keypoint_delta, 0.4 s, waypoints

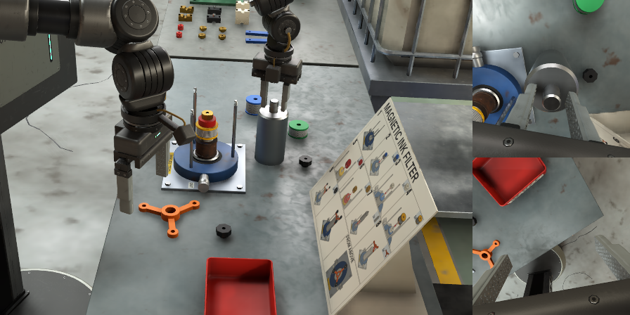R -117 664 962, 0 100 0, -39 0 -92, 110. L 134 791 1527, 0 100 0, 95 0 -32, 40. Base. Camera 947, 3 53 85, 100 -5 0

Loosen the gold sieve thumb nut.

R499500500501499499501499499 L472413490491500483509500517 B500500500
